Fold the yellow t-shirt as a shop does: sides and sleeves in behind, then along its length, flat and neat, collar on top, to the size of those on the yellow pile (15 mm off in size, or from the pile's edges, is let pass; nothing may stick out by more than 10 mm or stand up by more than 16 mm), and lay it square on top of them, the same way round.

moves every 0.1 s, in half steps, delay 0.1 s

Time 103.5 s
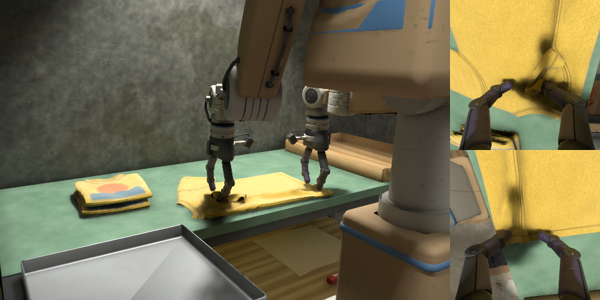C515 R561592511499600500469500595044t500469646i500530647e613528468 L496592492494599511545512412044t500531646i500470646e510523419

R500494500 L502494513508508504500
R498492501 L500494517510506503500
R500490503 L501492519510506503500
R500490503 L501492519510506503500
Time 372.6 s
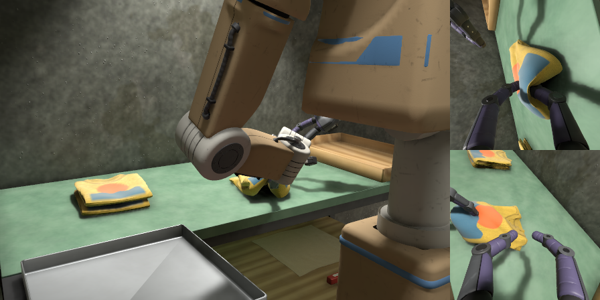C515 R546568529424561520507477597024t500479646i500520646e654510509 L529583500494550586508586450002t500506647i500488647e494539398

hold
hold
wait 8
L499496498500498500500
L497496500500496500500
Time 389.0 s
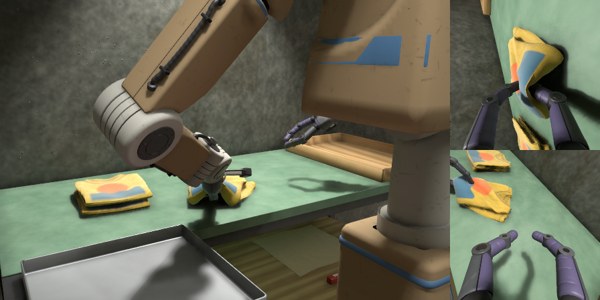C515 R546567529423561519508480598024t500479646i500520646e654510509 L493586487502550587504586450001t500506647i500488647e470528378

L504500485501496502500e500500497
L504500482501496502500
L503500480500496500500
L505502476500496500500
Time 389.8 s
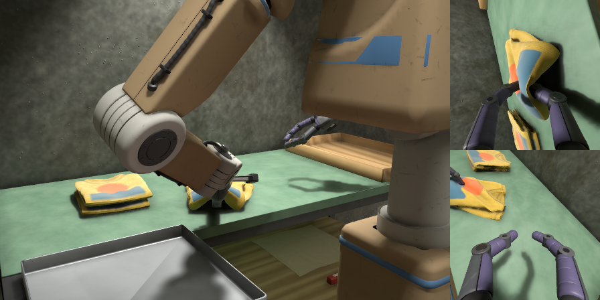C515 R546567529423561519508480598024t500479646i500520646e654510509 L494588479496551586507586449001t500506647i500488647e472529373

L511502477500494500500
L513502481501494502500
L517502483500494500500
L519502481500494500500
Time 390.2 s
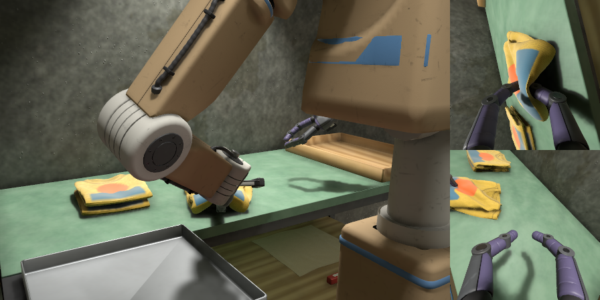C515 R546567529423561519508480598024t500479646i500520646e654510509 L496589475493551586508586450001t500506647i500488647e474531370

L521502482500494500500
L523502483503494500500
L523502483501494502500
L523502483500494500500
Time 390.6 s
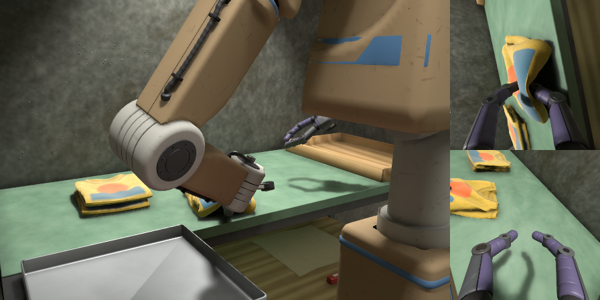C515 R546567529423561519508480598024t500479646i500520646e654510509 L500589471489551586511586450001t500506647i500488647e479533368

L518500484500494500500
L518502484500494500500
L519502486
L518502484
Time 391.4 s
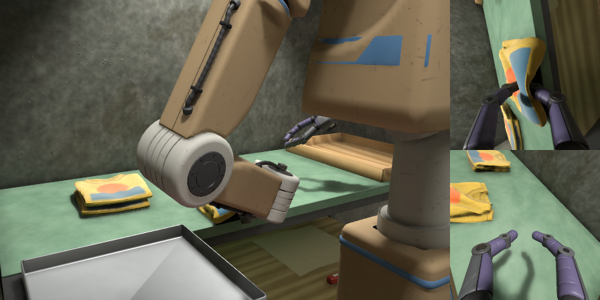C515 R546567529423561519508480598024t500479646i500520646e654510509 L509591465484551585513586451001t500506647i500488647e488538365

L518500487e511506502
L515500489500498500500
L510500493
L505500494500498500500
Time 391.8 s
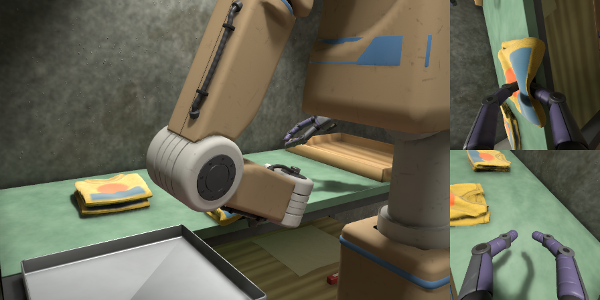C515 R546567529423561519508480598024t500479646i500520646e654510509 L512592463483551584513586451001t500506647i500488647e490539364

hold
L503498498
hold
L500498497
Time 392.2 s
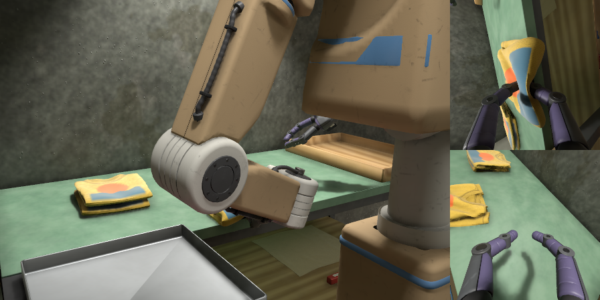C515 R546567529423561519508480598024t500479646i500520646e654510509 L513592462482551584514586451001t500506647i500488647e491539364

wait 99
Lt500479488i500530483
Lt500491494i500518491
Lt500515499i500493498
Lt500527500i500475500
Lt500533500i500470500
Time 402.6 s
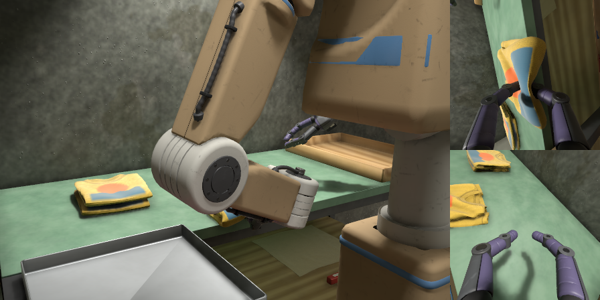C515 R546567529423561519508480598024t500479646i500520646e654510509 L513592462482551584514586451009t500513646i500487645e491539364

Lt500522500
Lt500509499i500490499
Li500498500
hold
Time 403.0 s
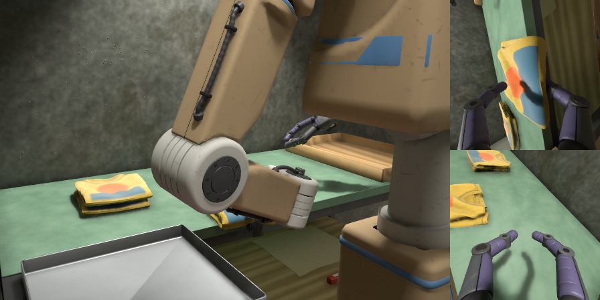C515 R546567529423561519508480598024t500479646i500520646e654510509 L513592462482551584514586451062t500540646i500461647e491539364

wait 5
L500500497
hold
hold
hold
L502498496
hold
hold
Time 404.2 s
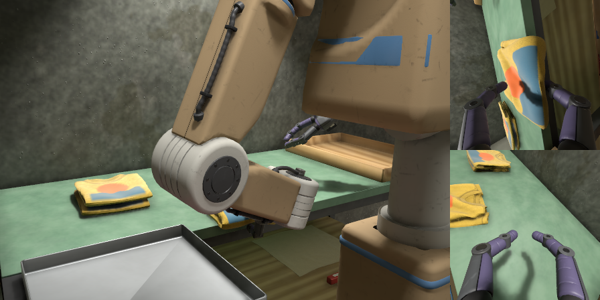C515 R546567529423561519508480598024t500479646i500520646e654510509 L513593462482551584514586451062t500540646i500461647e491539364

L501500494496500498500
L503500490492502496500
L503500488489502495500
L503500483489502495500
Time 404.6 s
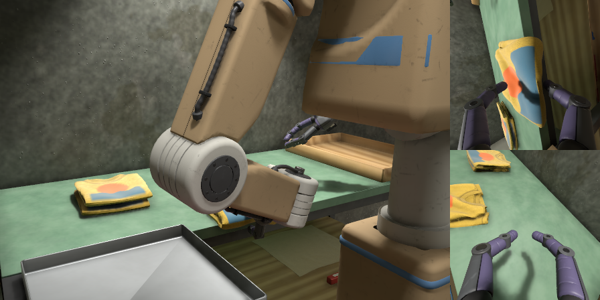C515 R546567529423561519508480598024t500479646i500520646e654510509 L513593461484554583515584448062t500540646i500461647e490539363

L505500479488502494500
L506502478488504494500
L503500480489504495500
L503498483491502494500
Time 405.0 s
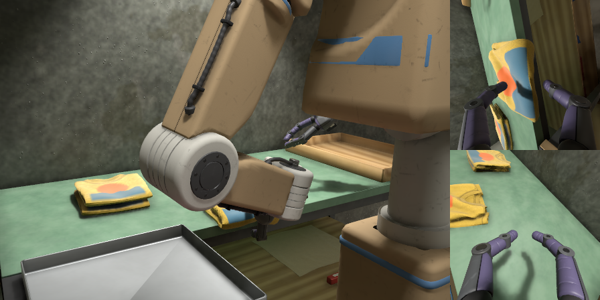C515 R546567529423561519508480598024t500479646i500520646e654510509 L515594457488561578517579441062t500540646i500461647e487537362

L503492483492502496500
L503486483493502498500
L501478484493502498500
L499472486493502498500
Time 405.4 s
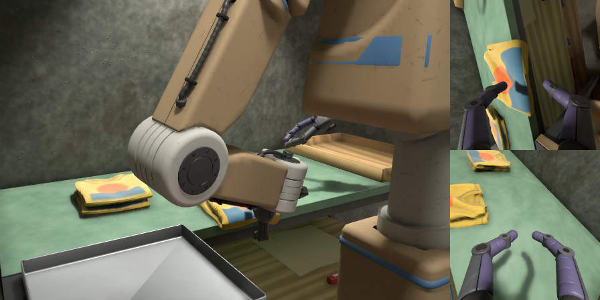C515 R546567529423561519508480598024t500479646i500520646e654510509 L515593453491566574519574436062t500540646i500461647e485535360

L502466489493502498500
L502464493495500496500
L499464498497492492500
L499462506502486489500
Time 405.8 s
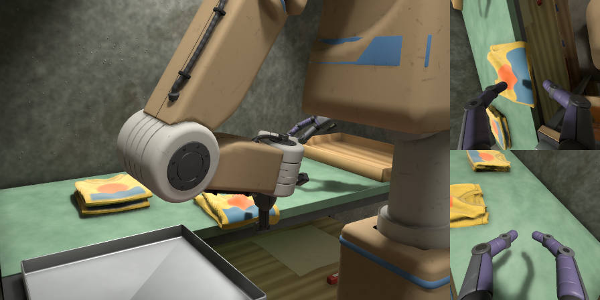C515 R546567529423561519508480598024t500479646i500520646e654510509 L515586451493570571520571432062t500540646i500461647e482533359

L501458512503482488500e513510511
L499454516502482486500e517514517
L498456521502482486500e524518520
L498462524503482488500
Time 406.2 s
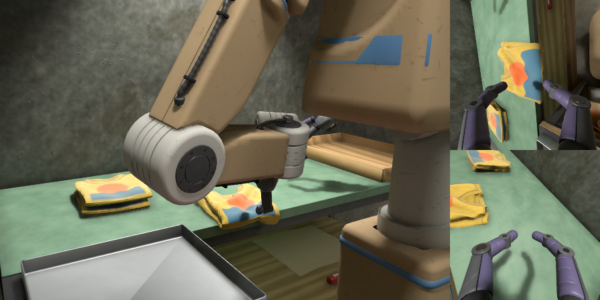C515 R546567529423561519508480598024t500479646i500520646e654510509 L515578454492570571534569436062t500540646i500461647e484535360

L499470526503482488500
L499478526503480488500
L500486530502480486500
L500492534504478485500
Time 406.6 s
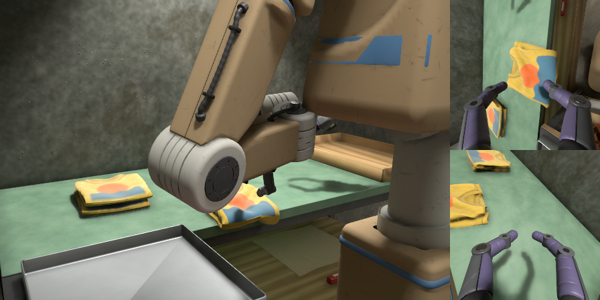C515 R546567529423561519508480598024t500479646i500520646e654510509 L514571459489570571549566443062t500540646i500461647e492540365

L501494539503478483500
L502494543503478483500
L504496546503478483500
L505494548505478484500
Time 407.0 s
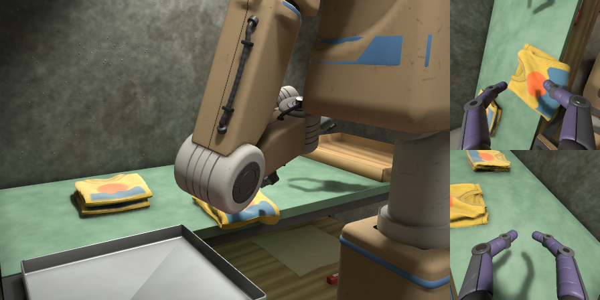C515 R546567529423561519508480598024t500479646i500520646e654510509 L514571468486570570566559453062t500540646i500461647e498543373

L506494545504478485500e526506546
L505494544503478483500e526504546
L504496539503478483500e528504539
L504496532503478483500
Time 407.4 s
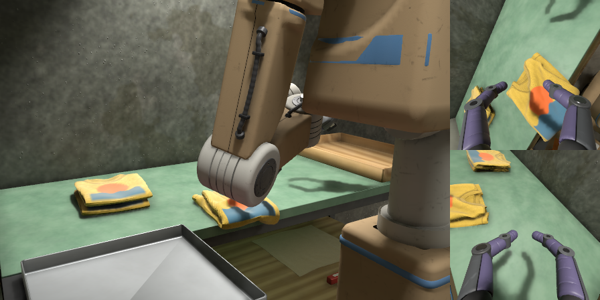C515 R546567529423561519508480598024t500479646i500520646e654510509 L515570479483570569579551467062t500540646i500461647e504544383

L504496522504478485500
L502496513504480485500
L501496504503488490500
hold
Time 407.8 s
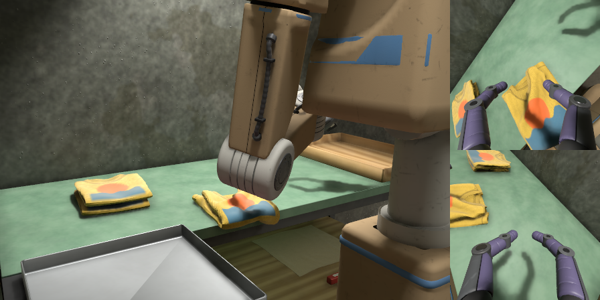C515 R546567529423561519508480598024t500479646i500520646e654510509 L515570485481571568589542482062t500540646i500461647e511545389

L500496497
hold
Lt500494500i500506500
L502500499501500502500t500488500i500512500
L504504499502500506500t500488500i500512500
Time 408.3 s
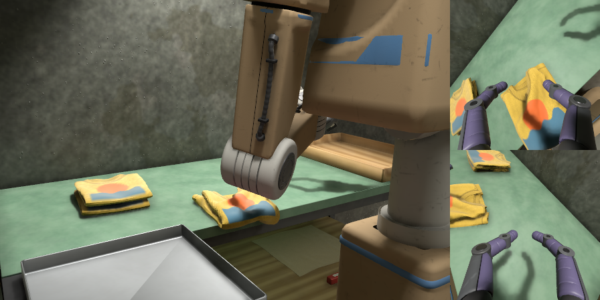C515 R546567529423561519508480598024t500479646i500520646e654510509 L516570485480571568590540484060t500539646i500462647e511545389

L507508500502500506500
L510512500502498506500t500495499i500508498
L514518502502498506500t500496500i500505500
L515520504503500508500t500495499i500508498
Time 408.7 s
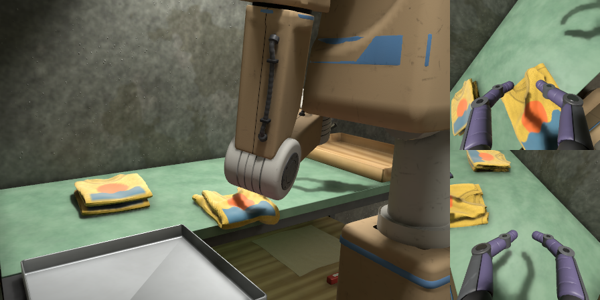C515 R546567529423561519508480598024t500479646i500520646e654510509 L517572486477569569588544485036t500527646i500474646e513545390

L514522502503500508500t500488497i500517495
L514522502502500506500t500498500i500504500
L512524503502500506500t500503501i500495502
L510524503502500506500t500506502
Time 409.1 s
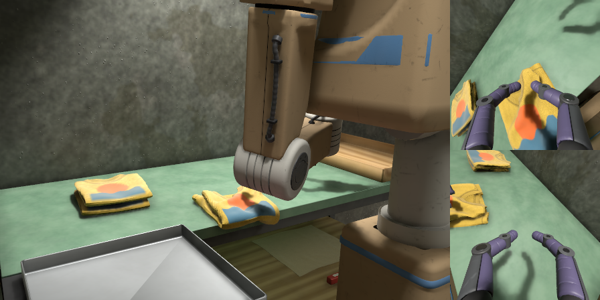C515 R546567529423561519508480598024t500479646i500520646e654510509 L520578488473566570586550486017t500519644i500485644e517545389

L508522501502500506500
L507520500502500506500
L502520499e499500506
L500520500e495500504
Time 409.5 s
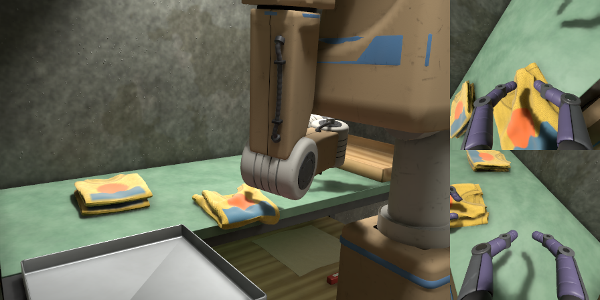C515 R546567529423561519508480598024t500479646i500520646e654510509 L522584488469564570583554487029t500523646i500478646e519545390

L497518502500500500500e498498504
L495518504e499498506
L495514506
L495510506
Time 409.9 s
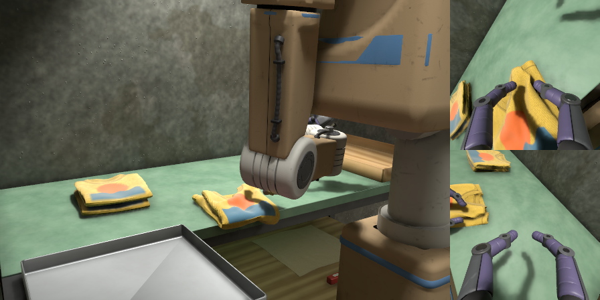C515 R546567529423561519508480598024t500479646i500520646e654510509 L521588489469564570583554487029t500523646i500478646e518545390

L492504503
L490500503
L487498502
L486498501
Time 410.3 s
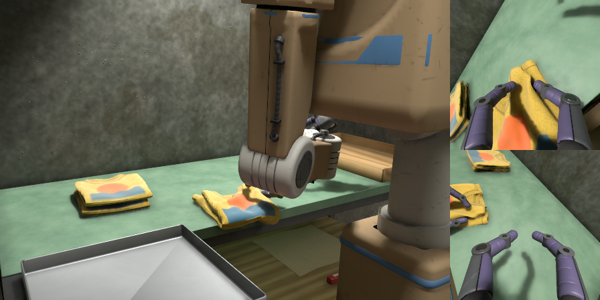C515 R546567529423561519508480598024t500479646i500520646e654510509 L520590491469564570583554487029t500523646i500478646e518545391

L484498502
L486498501
L487498499
L492498499
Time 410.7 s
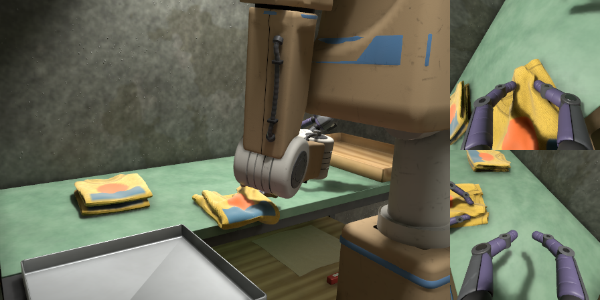C515 R546567529423561519508480598024t500479646i500520646e654510509 L517590492469564570583554487029t500523646i500478646e516545390

L496498498
hold
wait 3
L498498497
hold
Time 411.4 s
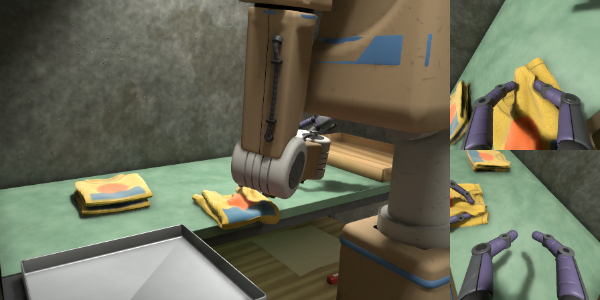C515 R546567529423561519508480598024t500479646i500520646e654510509 L516590492469564570583554487029t500523646i500478646e515545390

hold
hold
L500496497501502504500t500496500i500504500
L503494498500506510500
L504492499497512517500t500496500i500504500
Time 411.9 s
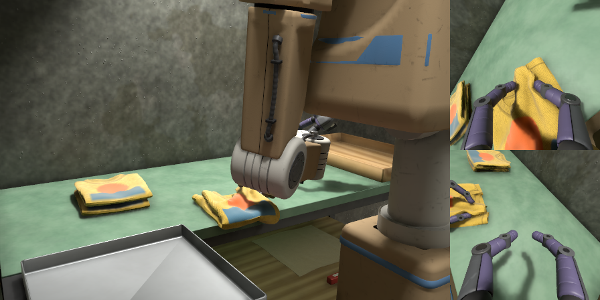C515 R546567529423561519508480598024t500479646i500520646e654510509 L516590492469564570582555486028t500523646i500478646e515545390

L504490499497516522500t500496500i500504500
L506490498498518524500t500496500i500504500
L506490498498516521500t500496500i500504500
L503492498497512517500t500496500i500504500
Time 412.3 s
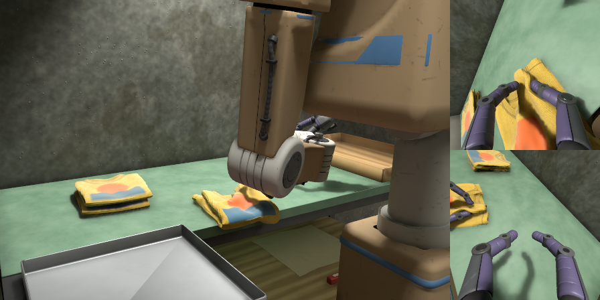C515 R546567529423561519508480598024t500479646i500520646e654510509 L517589492467561572571566477017t500517646i500483646e514544391

L503494498498508514500t500496500i500504500
Lt500496500i500504500
L500496497501502502500t500496500i500505500
Lt500496500i500505500
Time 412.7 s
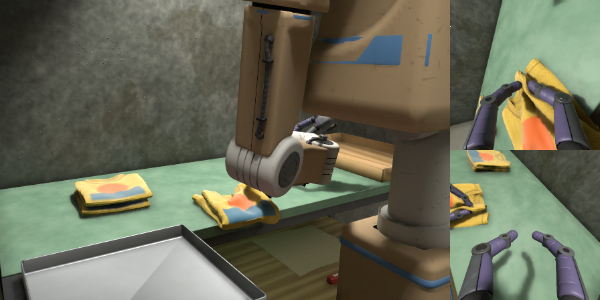C515 R546567529423561519508480598024t500479646i500520646e654510509 L518588492466559574563572471008t500512646i500488646e514544392

Lt500496500i500505500
Lt500496500i500505500
Lt500495500i500506500
Lt500494499i500507499
Lt500497499i500505499
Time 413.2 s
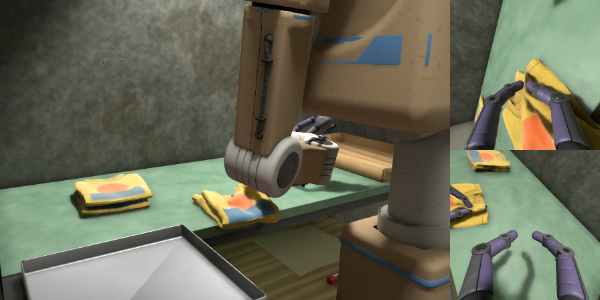C515 R546567529423561519508480598024t500479646i500520646e654510509 L517588492467558574563573471001t500509647i500491648e513544392

Lt500493497i500511496
Lt500488495i500517492
Lt500485493i500521489
hold
Rt500504500i500496500
R498498494t500504499i500495499 L500496497
R496500491499498498500t500503500i500497500 L500492497500500497500
R493504488497496500500t500503499i500495499 L502490496502500496500
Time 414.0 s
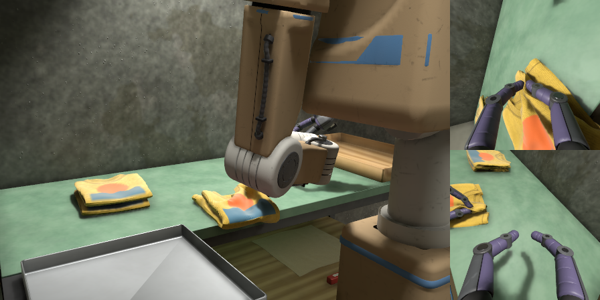C515 R546568529423561519508480598019t500482646i500517646e654510509 L518587492467558574563573471000t500509647i500492648e513544392

R491508484497494500500t500499500i500501500e488498504 L502490493
R489512478497494500500t500504499i500495498 L505486494503500498500e494500502
R486512473496492498500t500500501i500501501 L505484494
R483514470494490499500 L502484493502498496500
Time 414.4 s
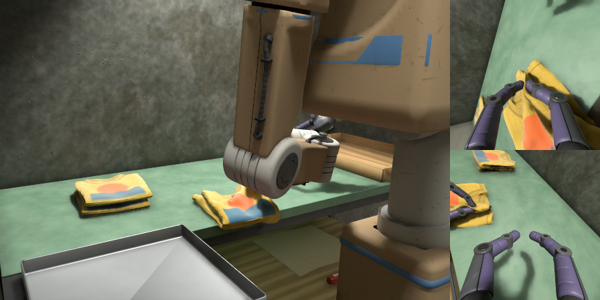C515 R544570526423562515505482598015t500484645i500515646e652510509 L518585491468558575564571472000t500509647i500492648e512544391

R482516469494490499500 L504484492
R480520465493490498500 L504484492
R480520465493490498500 L504486492502500499500
R478520464492488499500 L501488492503498498500
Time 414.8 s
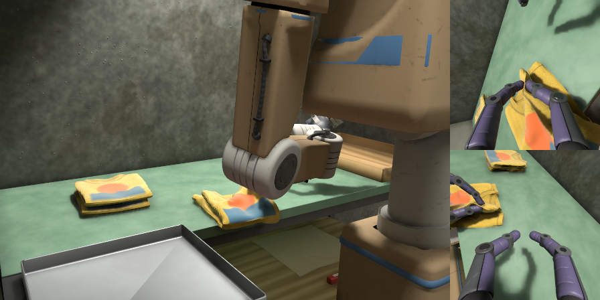C515 R540574520423563507497486599015t500484646i500515647e647512509 L519582490468558575566570473000t500509647i500492648e512545391

R480520463492488499500 L500486490503498498500
R480520463494488499500 L500486490
R480520465494488499500 L499486488502500499500
R481518467493490498500 L499486486503500498500
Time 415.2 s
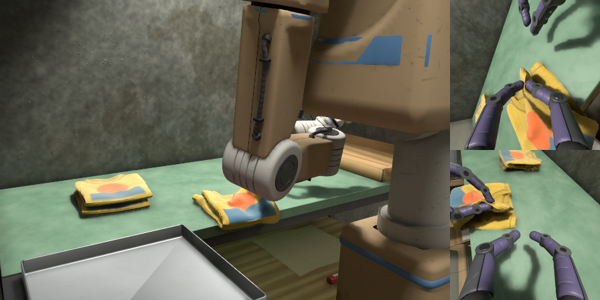C515 R536579512423564496488492599015t500484646i500515647e642515507 L520580489469557576567570475000t500509647i500492648e512545389

R482516469493490498500 L498486487
R483516470494490499500 L498486487502500499500
R486514473494492499500 L499488488500498497500
R489512478496494498500 L499490488502498496500
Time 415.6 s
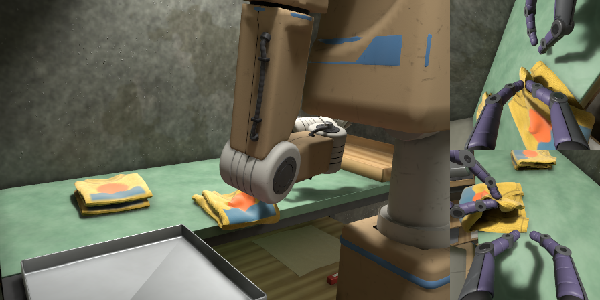C515 R532584505425565487480497598015t500484646i500515647e636517506 L519578486470557577568569476000t500509647i500492648e511545387

R490508483497494500500 L499490491
R492506486 L497492492502500499500
R495502489498498501500 L499494496502500499500
hold
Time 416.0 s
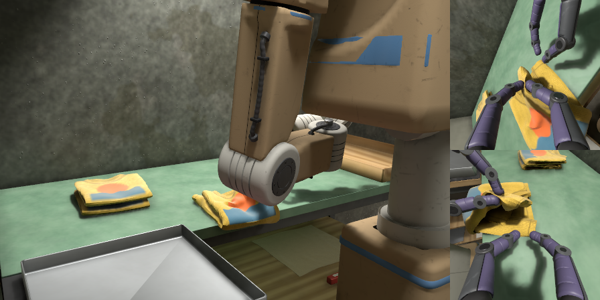C515 R529586501426565482476500597015t500484646i500515647e632518505 L519576485470557577570568477000t500509647i500492648e511545385

L500496497
hold
hold
R498502497e490494503
R495506496e486496501
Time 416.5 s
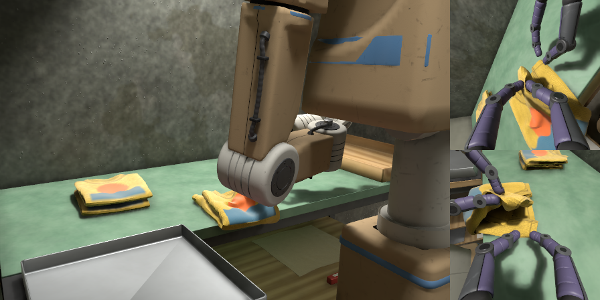C515 R529586501426564482476500597015t500484646i500515647e632518505 L519576484470556577570568477000t500509647i500492648e511545385

R491512494
R490518493502498499500
R488516494
R489514495500500500500
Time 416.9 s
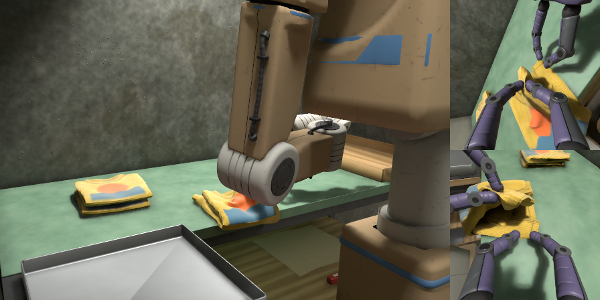C515 R528590500426564481476500597015t500484646i500515647e628518504 L519576484470556577570568477000t500509647i500492648e511545385

R492510496
R495508496
R498506497
R496504495
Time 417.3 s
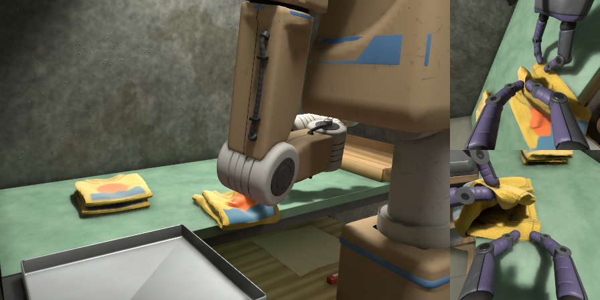C515 R525593500426564481475500597015t500484646i500515647e625520502 L519576484470556577570568477000t500509647i500492648e511545385

R496502495
R495500496
R495500496500498500500
R495498496
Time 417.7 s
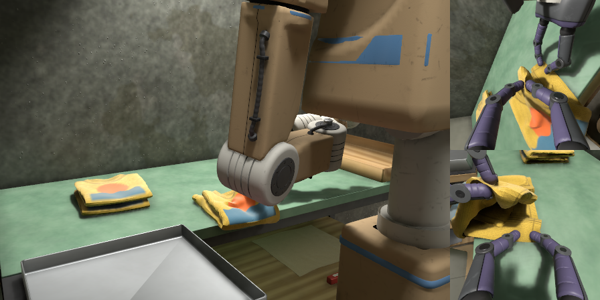C515 R524594499426564481475500597015t500484646i500515647e624520501 L519576484470556577570568477000t500509647i500492648e511545385

R495498496502496499500
R492496496
R491496494500496500500
R491496494
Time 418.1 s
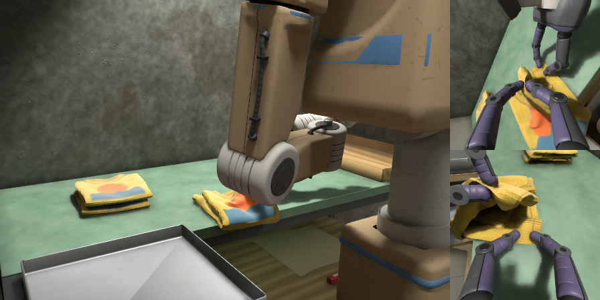C515 R523594499427565480473500596015t500484646i500515647e621520501 L519576484470556577570568477000t500509647i500492648e511545385

R491498494500496500500
R491498494500496500500
R491498494500496500500
R492498493
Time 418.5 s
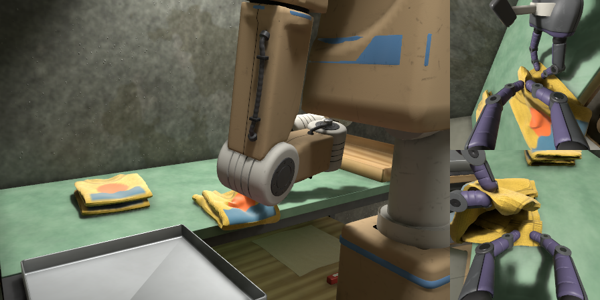C515 R521594498427565477470500596015t500484646i500515647e618519500 L519576484470556577570568477000t500509647i500492648e511545385

R492496493500496500500
R491496494
R491498494500496500500
R491496494
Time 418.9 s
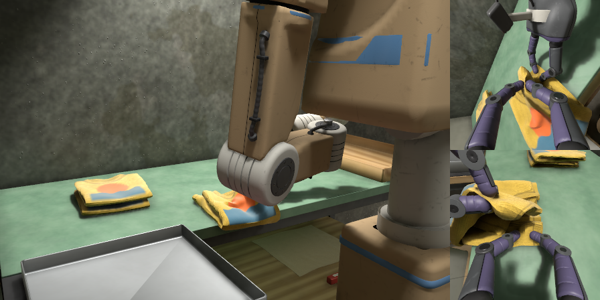C515 R519594497428564475468500595015t500484646i500515647e615518499 L519576484470556577570568477000t500509647i500492648e511545385

R494496495502496499500
R495496496
R495498496500496500500
R496498495
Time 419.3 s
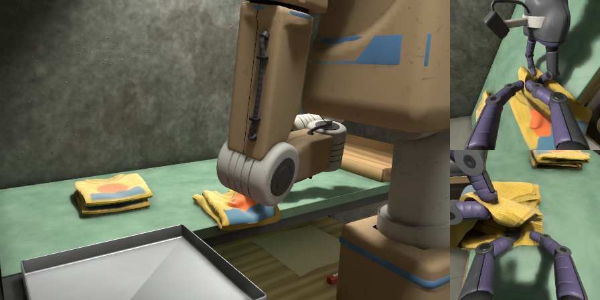C515 R517594496429565474465500594015t500484646i500515647e612517498 L519576484470556577570568477000t500509647i500492648e511545385

R499494496
R500490497
R500488497
R499484496
